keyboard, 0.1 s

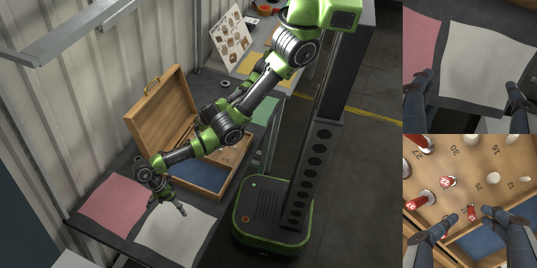R 7 1276 1158, 2 100 -5, 58 -6 -81, 40, tips 0 -29 145, 12 28 146, -12 28 146. L -143 1252 773, 0 100 0, 96 0 -29, 126, tips 0 75 145, 12 -74 147, -12 -74 147. Base. Camera 1357, 0 73 69, 100 0 0

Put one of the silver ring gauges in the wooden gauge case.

R> d1 r6 w1
